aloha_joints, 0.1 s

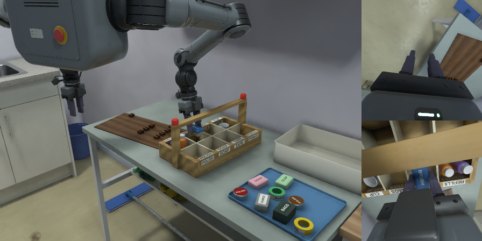R joints 81 24 -120 96 -69 -12 -88, 398 -188 104, -6 -20 -98, -95 33 0, 37. L joints 78 72 -121 134 -60 -31 54, 234 310 147, -1 0 -100, 100 -2 -1, 34. Torso joints 563. Base. Camera -674 -751 666, 79 46 -40, 49 -87 -3
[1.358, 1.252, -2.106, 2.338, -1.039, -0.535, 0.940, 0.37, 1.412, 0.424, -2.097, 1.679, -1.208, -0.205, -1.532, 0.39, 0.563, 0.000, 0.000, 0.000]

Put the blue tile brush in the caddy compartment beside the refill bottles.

[1.358, 1.253, -2.106, 2.338, -1.039, -0.535, 0.939, 0.37, 1.385, 0.404, -2.132, 1.631, -1.159, -0.213, -1.555, 0.33, 0.563, 0.000, 0.000, 0.000]
